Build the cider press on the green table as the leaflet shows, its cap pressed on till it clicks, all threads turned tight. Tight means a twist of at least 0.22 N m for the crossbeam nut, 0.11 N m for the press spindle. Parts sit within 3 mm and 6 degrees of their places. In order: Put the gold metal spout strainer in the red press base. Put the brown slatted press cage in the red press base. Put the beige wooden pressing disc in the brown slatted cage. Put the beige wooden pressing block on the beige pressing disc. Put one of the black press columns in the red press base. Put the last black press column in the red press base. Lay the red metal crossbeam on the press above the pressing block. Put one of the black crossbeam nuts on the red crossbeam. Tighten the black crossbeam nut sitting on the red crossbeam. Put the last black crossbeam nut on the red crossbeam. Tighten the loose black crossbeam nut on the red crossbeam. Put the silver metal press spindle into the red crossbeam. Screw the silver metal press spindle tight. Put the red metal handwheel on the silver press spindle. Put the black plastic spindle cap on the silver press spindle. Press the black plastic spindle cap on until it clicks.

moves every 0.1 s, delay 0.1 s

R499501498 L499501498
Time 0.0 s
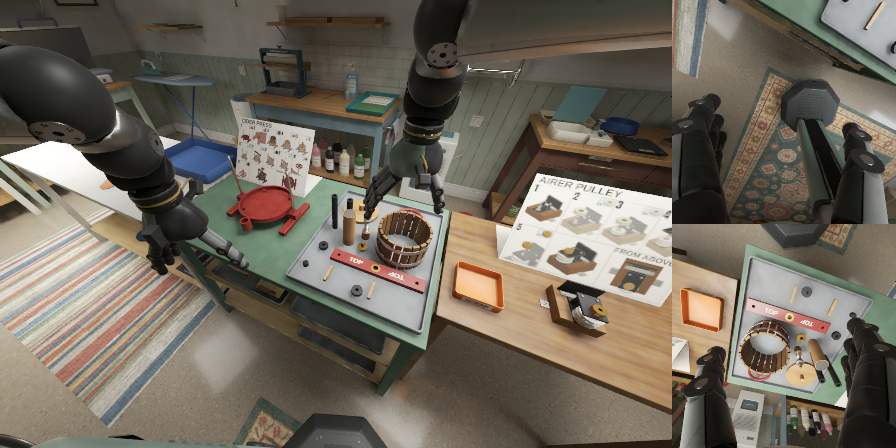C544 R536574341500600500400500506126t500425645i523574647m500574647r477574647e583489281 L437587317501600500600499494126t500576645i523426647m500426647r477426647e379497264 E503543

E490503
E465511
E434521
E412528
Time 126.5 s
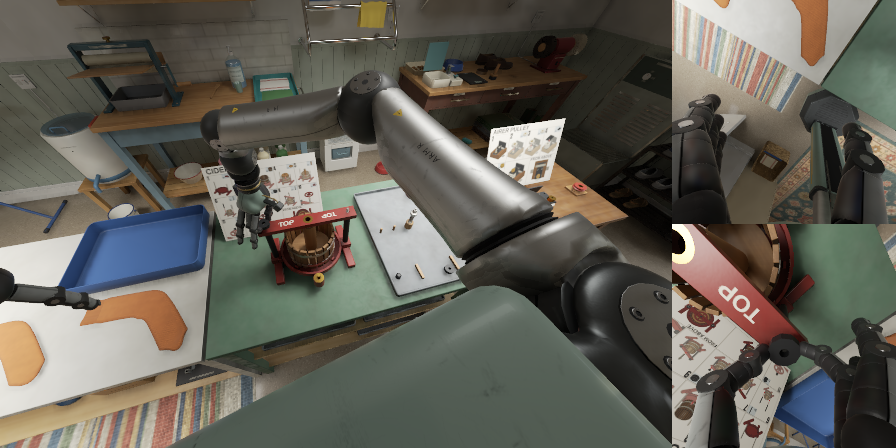C552 R448634355499600498441498419027t500477644i523578645m500522646r477582644e521539335 L383592272484598487577521560126t500576645i523426647m500426647r477426647e387490212 E476552

R505503498500556500500e481510491
R505502498500556499500e481508491
R505502498500556500500e480505490
R505502498500556500500e481507491
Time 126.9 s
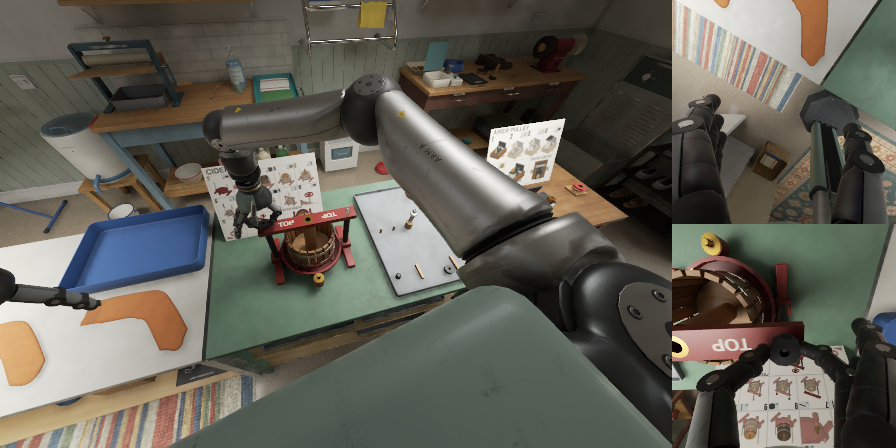C552 R448634355499600499402499481027t500477644i523578645m500522646r477582644e522539335 L383592272484598487577520560126t500576645i523426647m500426647r477426647e387490212 E476552

R505502498500557500500e479508490
R505502498499557500500e476506488
R504502498500556500500e476506488
R505502498500554500500t500519493m500469486e477509489
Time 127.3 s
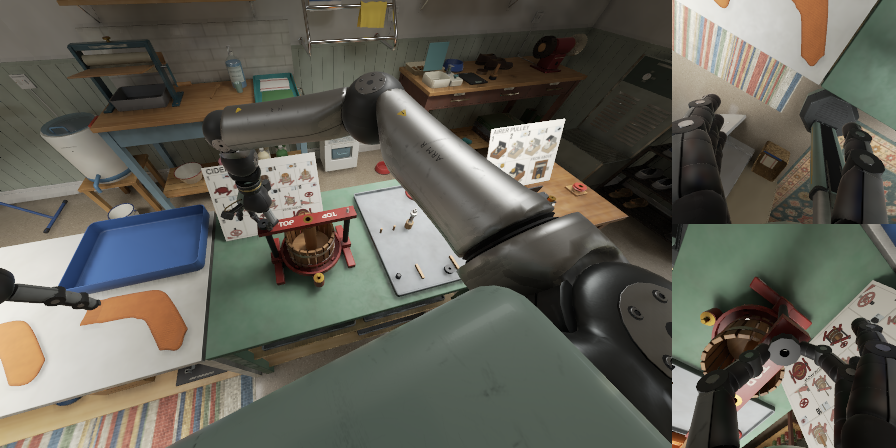C552 R448634355499600500422499562027t500477644i523578645m500522646r477582644e522539336 L383592272484598487577520560126t500576645i523426647m500426647r477426647e387490212 E476552

R505502498500544500500t500507498m500489497e478512490
R505502498500529500500t500499500m500500501e477511489
R505503498500505500500m500501500
R504502499500481500500t500499500
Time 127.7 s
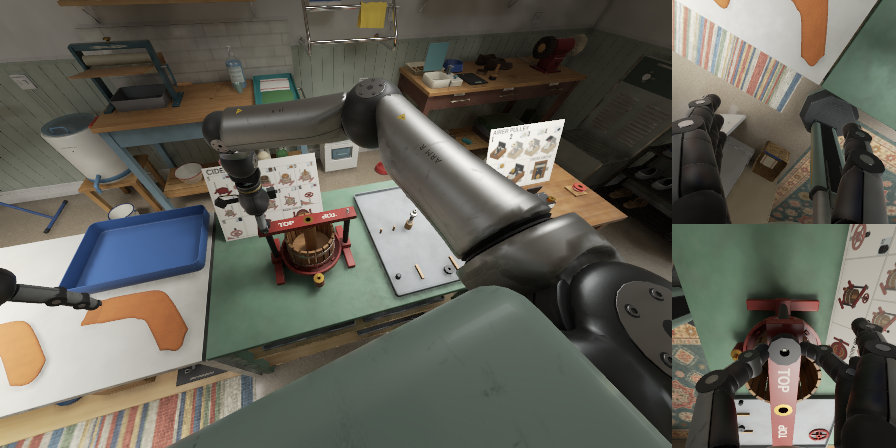C552 R449635355499600501466499594030t500476644i523578645m500524647r477582644e522541336 L383592272484598487577521560126t500576645i523426647m500426647r477426647e387490212 E476552

R503501499500461500500m500500499
R503501499500448500500t500498500m500502500e475493486
R503501498500443499500t500494500i500508496m500505500r500507496
R502500498500444499500t500493500i500514492m500505500r500511493
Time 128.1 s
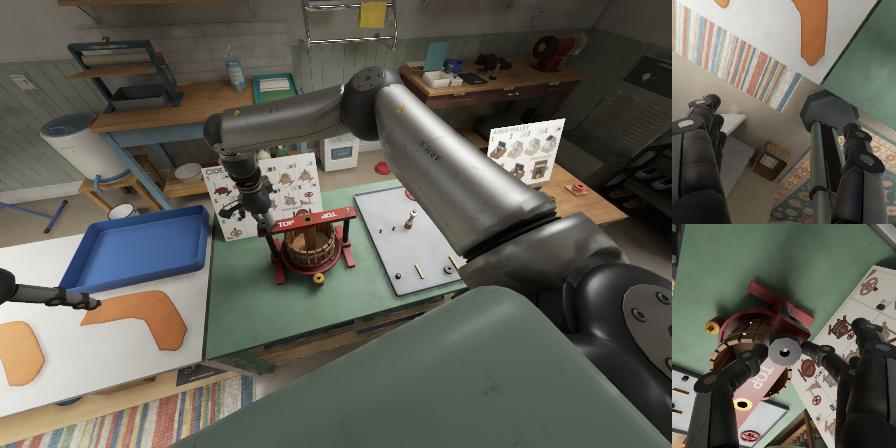C552 R448635355499600500417499556034t500474645i523578645m500526647r477582644e522537335 L383592272484598487577521560126t500576645i523426647m500426647r477426647e386490212 E476552

R502500498500444500500t500495500i500519488r500515490
R503501498500443500500i500515490m500502500r500513490e475492484
R504501499500444500500i500511492r500509493
R504500499500443500500i500507495
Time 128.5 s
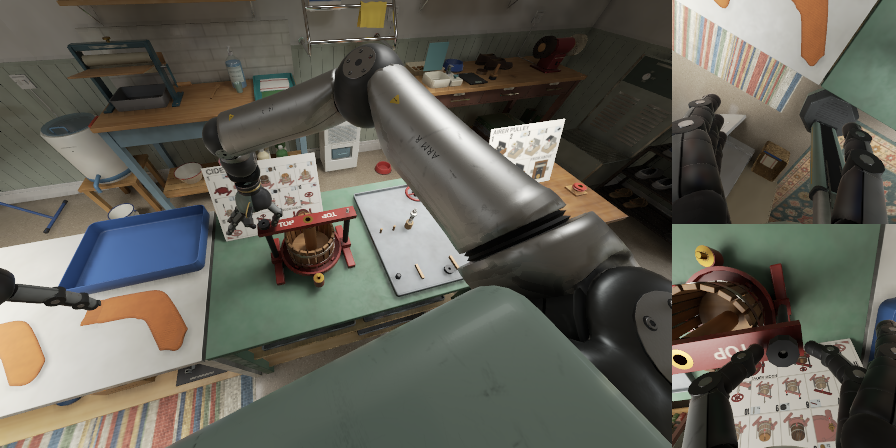C552 R448635355499600499404499473044t500468645i523597634m500530647r477598634e519530332 L383592272484598487577521560126t500576645i523426647m500426647r477426647e386490212 E476552

R504501498500445499500r500504496
R504501499501445500500i500502498r500503497e477504487
R504501499500446500500r500503497e480512491
R505502499500445499500i500502498r500503498e480513491
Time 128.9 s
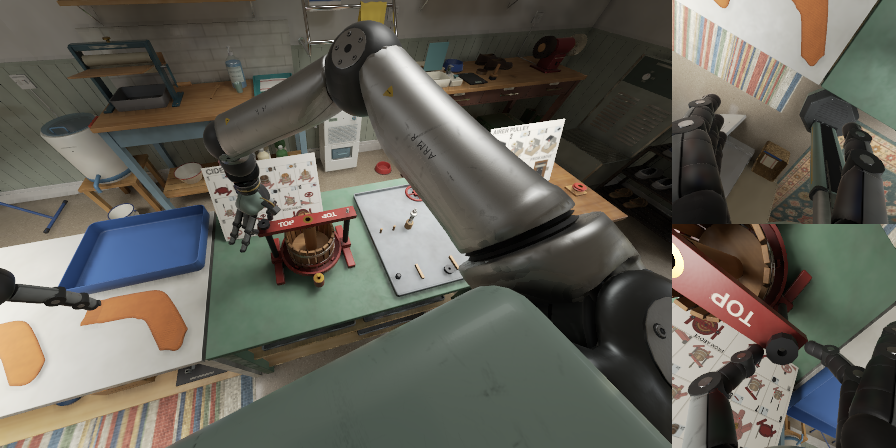C552 R448634355500600499457499410044t500468645i523601631m500530647r477599633e517524329 L383592272484598487577520560126t500576645i523426647m500426647r477426647e387490212 E476552

R505502499500443500500i500503497e481513492
R504501499500444500500r500503497e483513493
R504501498500443500500e481513492
R504501499501444500500e481512492
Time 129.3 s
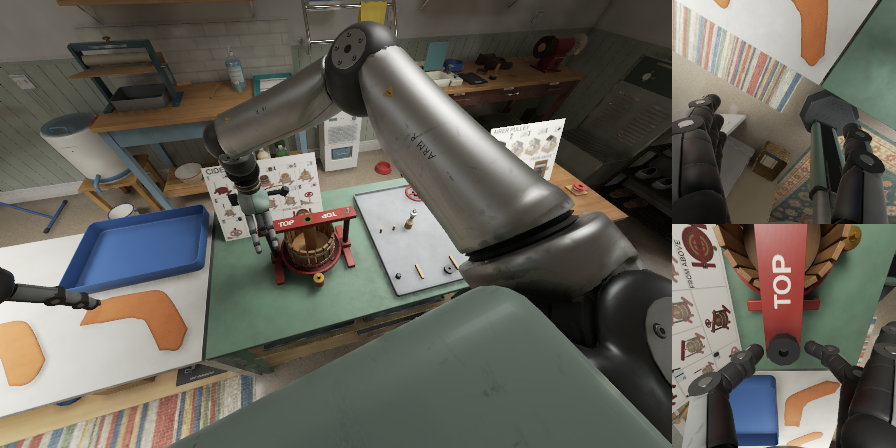C552 R448634355500600499541499409044t500468645i523600631m500530647r477601630e517524329 L383592272484598487577521560126t500576645i523426647m500426647r477426647e387490212 E476552

R504501499501443500500e482513493
R504501499500443500500e482513493
R505502499500443499500e481513492
R504501500501444500500e481512492
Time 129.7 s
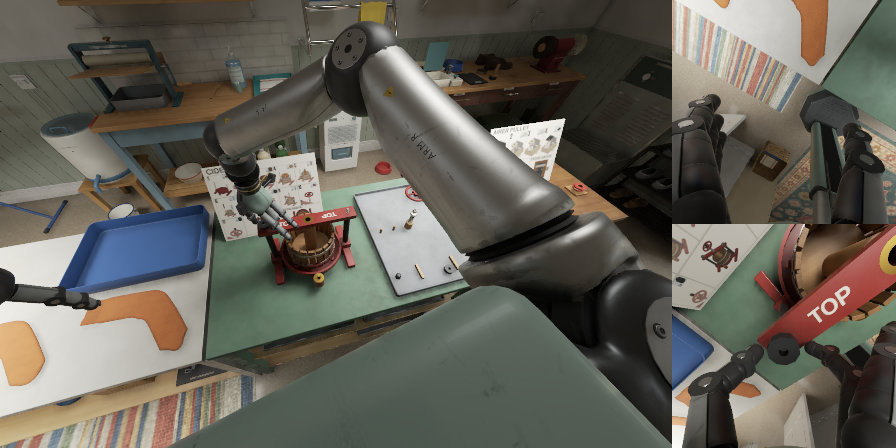C552 R449634355501600500599499484044t500468645i523600631m500530647r477602629e517524329 L383592272484598487577521560126t500576645i523426647m500426647r477426647e386490212 E476552

R503501499500444500500e482512492
R504501499500444500500t500501500i500503498m500499500e481512492
R504501499500445500500t500504500m500495500e481511492
R504501500500446500500t500508500m500492500e481512492
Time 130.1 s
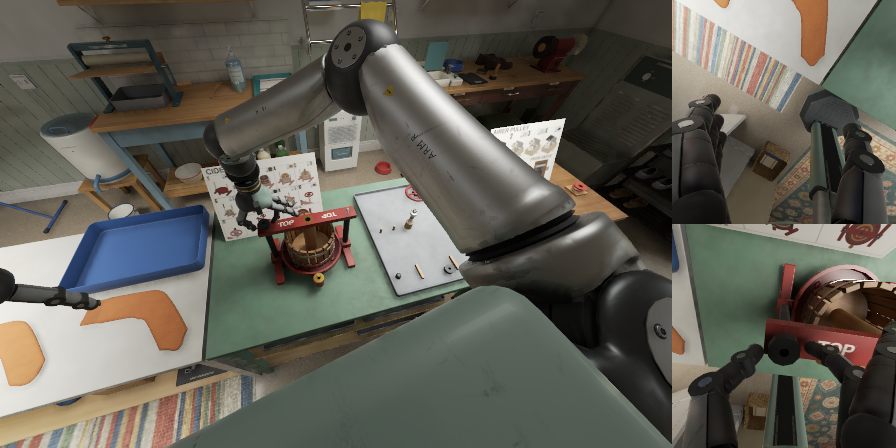C552 R448634355500600500583500556044t500468645i523601631m500530647r477602629e517524329 L383592272484598487577521560126t500576645i523426647m500426647r477426647e387490212 E476552

R504501499500455500500t500511500m500489500e482516494
R504501499500466500500t500504499i500499500m500493498r500499501e482516494
R504501499500481500500t500512496i500495504m500481493r500495504
Rt500521491i500494505m500468484r500494505
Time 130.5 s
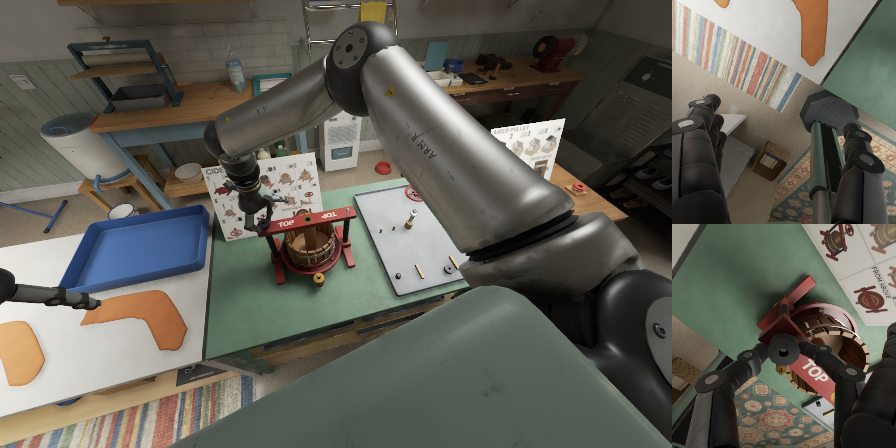C552 R448634355500600500536500593030t500475645i523601630m500522646r477602630e517524329 L383592272484598487577520560126t500576645i523426647m500426647r477426647e386490212 E476552

Rt500525489i500494505m500464481r500494505
Rt500526489i500494505m500463481r500494505
Ri500493505r500493505
R504500499i500493504r500493505
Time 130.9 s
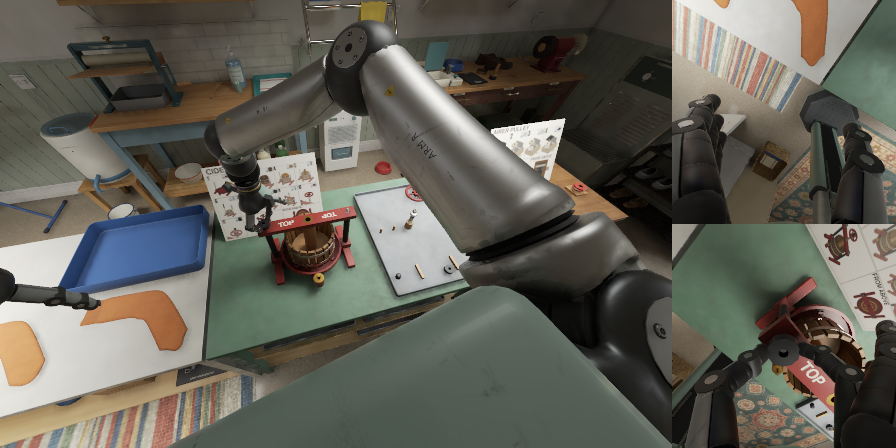C552 R448635355500600500534500594026t500477644i523594636m500521645r477595636e517524329 L383592272484598487577521560126t500576645i523426647m500426647r477426647e387490212 E476552

Ri500493504r500493504
R504499499i500493504r500493504
Ri500493504r500493504
Ri500494503r500493504
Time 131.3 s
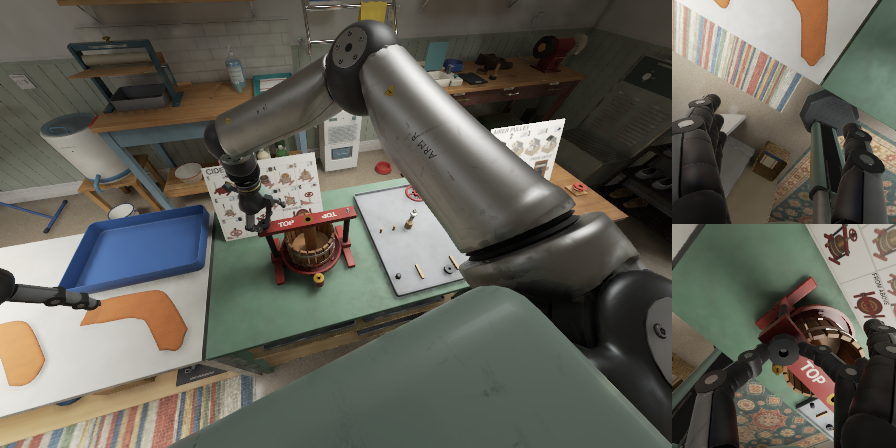C552 R449634355500600500534500594026t500477644i523586641m500521646r477586641e517524329 L383592272484598487577521560126t500576645i523426647m500426647r477426647e387490211 E476552

Ri500494503r500494503
hold
R505499499500504500500
R505499499500515500500i500498501r500498501
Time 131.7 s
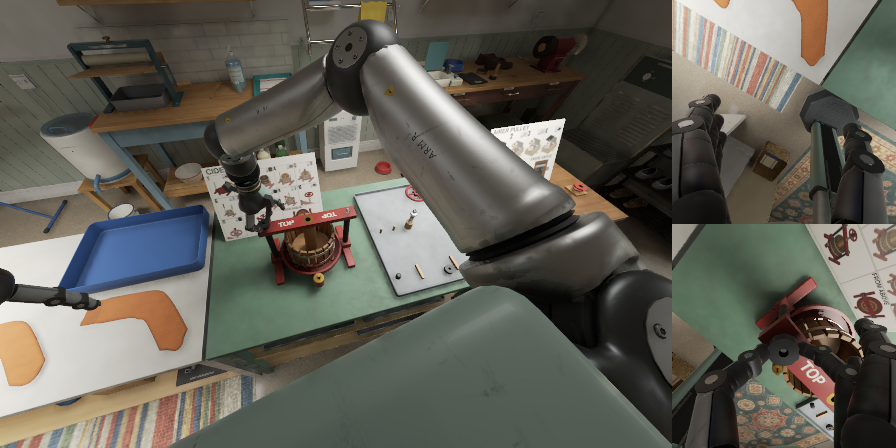C552 R449634355500600500534500594026t500477644i523579644m500521646r477580644e517524329 L383592272484598487577521560126t500576645i523426647m500426647r477426647e387490211 E476552

R505500499500529500500
R505500499500543500500
R505500498500552500500
R506500498499555500500
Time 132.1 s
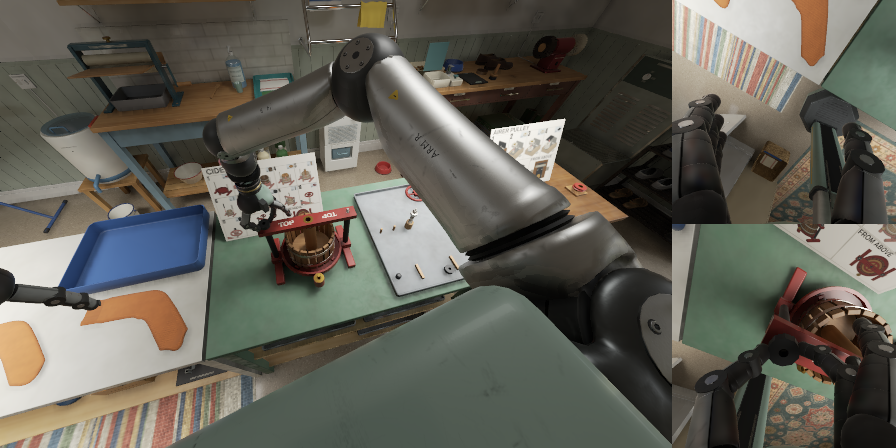C552 R449634355500600500583500556026t500477644i523578645m500521646r477578645e519529332 L383592272484598487577520560126t500576645i523426647m500426647r477426647e387490211 E476552

R506500498499555499500
R506500498499555499500
R506500497500555500500
R506500497500555500500e481515492
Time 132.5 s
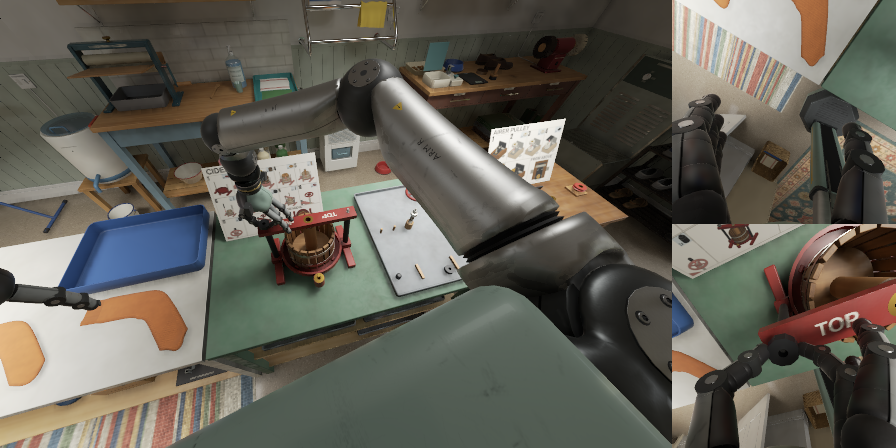C553 R449634355500600499599500486026t500476644i523578645m500520646r477578645e521534334 L383592272485598487577520560126t500576645i523426647m500426647r477426647e387490211 E476552

R505500497500556500500e478512490
R505500497500555499500e477510489
R505500497500556500500e478506489
R505500498500556500500e478506489
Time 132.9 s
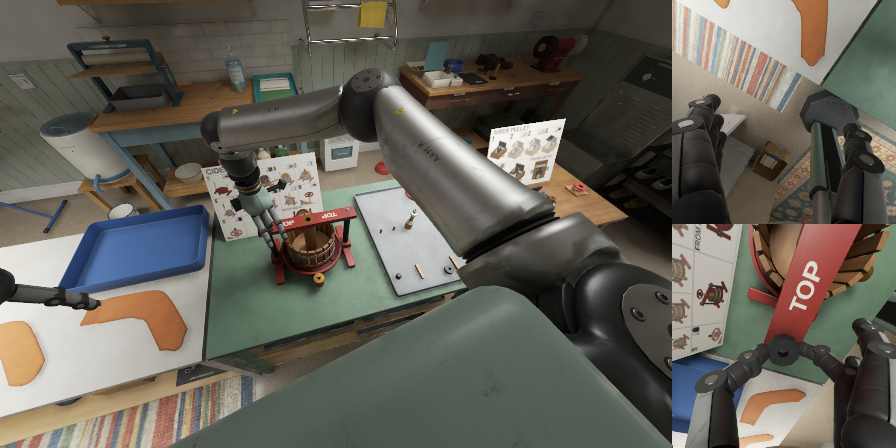C553 R449634355500600500555500417026t500476644i523578645m500520646r477578645e521537335 L383592272484598487577521560126t500576645i523426647m500426647r477426647e387490211 E476552

R505500498500556500500e478506489
R505500498500556500500e476506488
R505500498500556499500e476507488
R505500498500555499500e478507489
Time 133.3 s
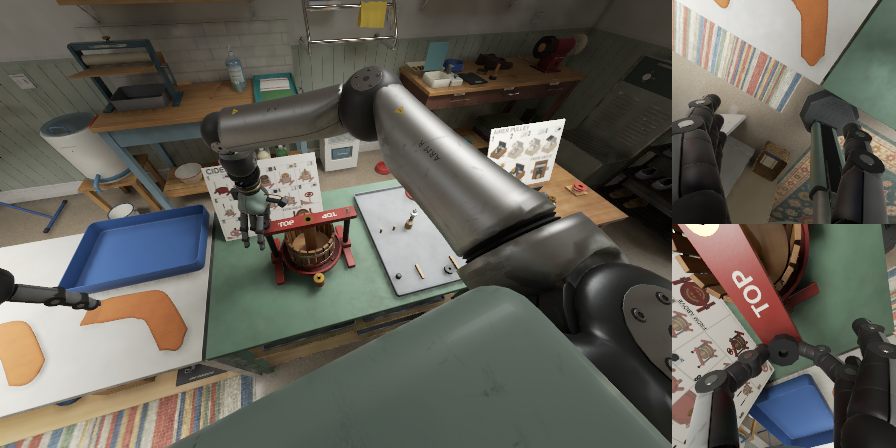C552 R449635355500600500463500407026t500477644i523578645m500521646r477578645e521537334 L383592272484598487577521560126t500576645i523426647m500426647r477426647e387490211 E476552

R505500498500555500500e478507489
R505500498500556500500e478507489
R505500498500555500500e478507489
R505500498500555500500e478507489
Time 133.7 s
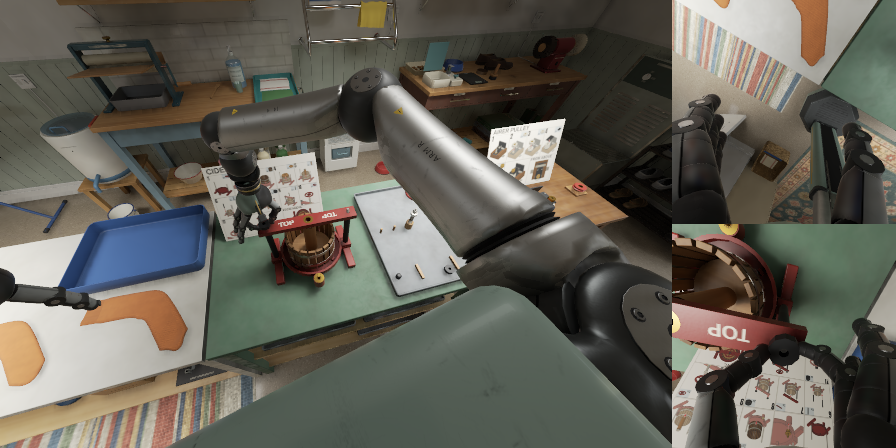C552 R449635355500600499410500456026t500477644i523578645m500521646r477578645e521537334 L383592272484598487577521560126t500576645i523426647m500426647r477426647e387490211 E476552

R505500498500555499500e478507489
R505500498500555499500e478507489
R505500499500555499500e477505488
R505500499500555499500e478508489
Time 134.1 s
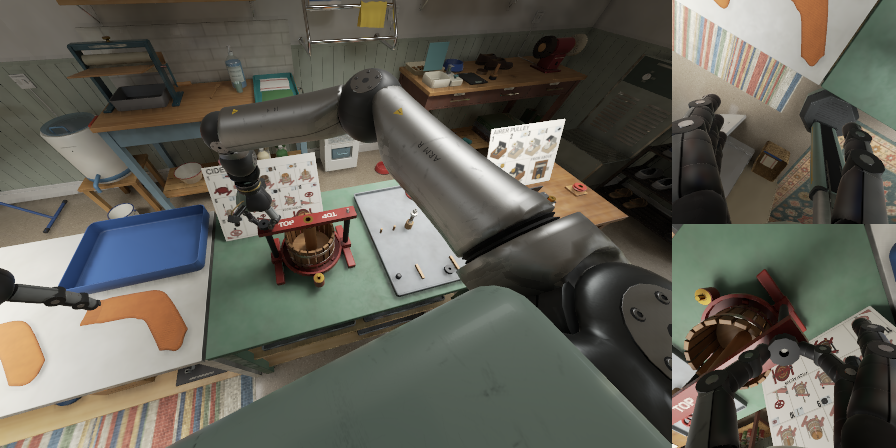C552 R449634355500600499408500538026t500477644i523578645m500521646r477578645e521537335 L383592272484598487577520560126t500576645i523426647m500426647r477426647e387490211 E476552

R506500498501551499500t500515494m500475490e478515490
R506501498500540500500t500503499m500495499e480515491
R506501498500523500500t500499500m500501500e478508489
R505500498500498499500e475497486
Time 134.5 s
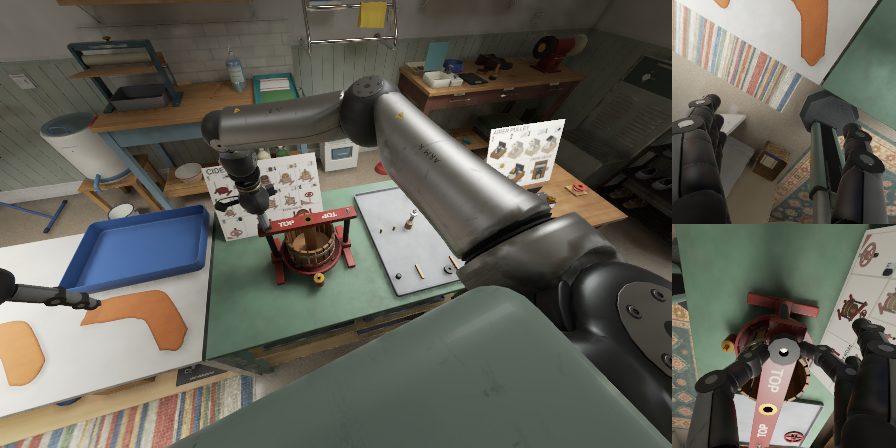C552 R449635355500600500452500588029t500476644i523578645m500522646r477578645e522540335 L383592272484598487577520560126t500576645i523426647m500426647r477426647e387490212 E476552

R505501498500474499500t500499500e474494485
R504501498500456500500m500499500
R503501498500447500500t500496500m500503500
R502501498500443500500t500493500i500511494m500506499r500511494
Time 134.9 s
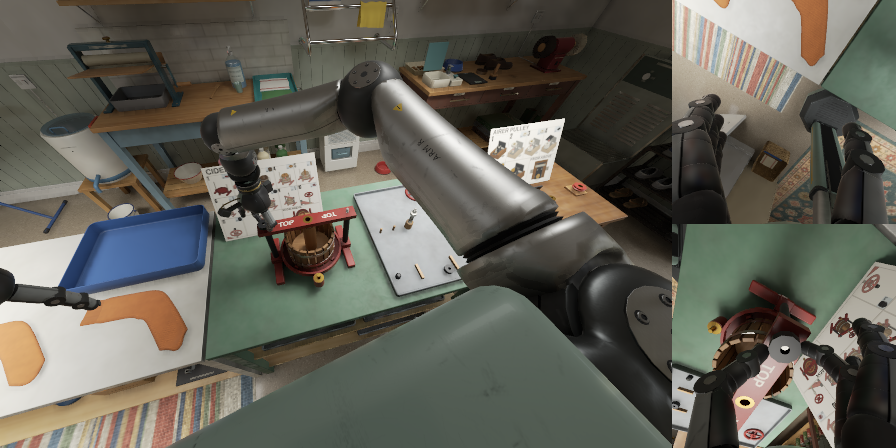C552 R449634355500600500418500558033t500474644i523578645m500525647r477578645e521535334 L383592272484598487577521560126t500576645i523426647m500426647r477426647e386490212 E476552

R503501497500442500500i500514492m500506499r500514492
R504501498500444499500t500496501i500514492m500504500r500514492
R504501499500444499500i500512492m500501500r500513491e473493482
R503501499500443500500i500509493r500511492
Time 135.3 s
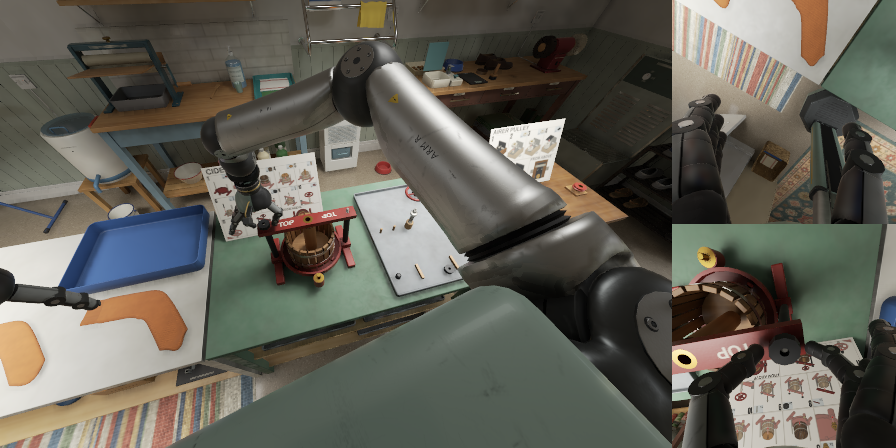C552 R448634355500600500403500474045t500468645i523592637m500531646r477592637e519529332 L383592272484598487577521560126t500576645i523426647m500426647r477426647e386490212 E476552

R504500499500444500500i500508494m500499500r500508493e478502487
R504501499500444500500i500506496r500505496e480509490
R504502499500443500500e480511491
R505502499500444500500i500501499e482513493
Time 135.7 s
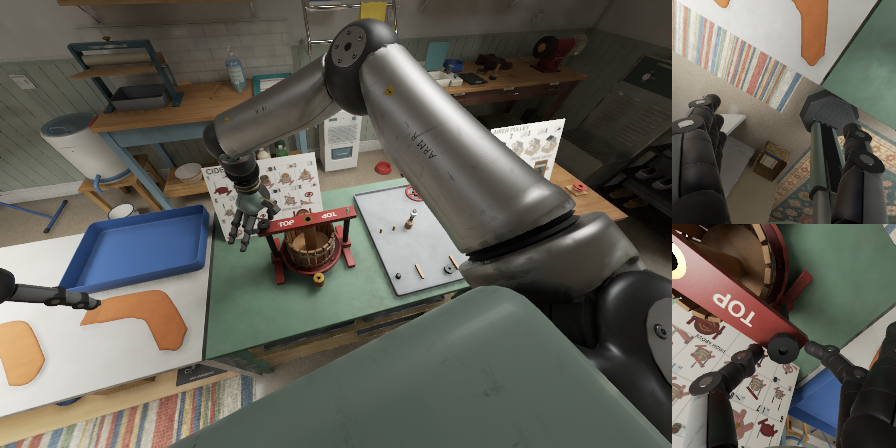C552 R448634355500600500458500409044t500468645i523602629m500530646r477602630e517523329 L383592272484598487577520560126t500576645i523426647m500426647r477426647e387490212 E476552

R505501498500444500500e483514494
R504501498500443499500i500502498e482512492
R504501499501443499500e481512492
R504501500501443500500e482513493
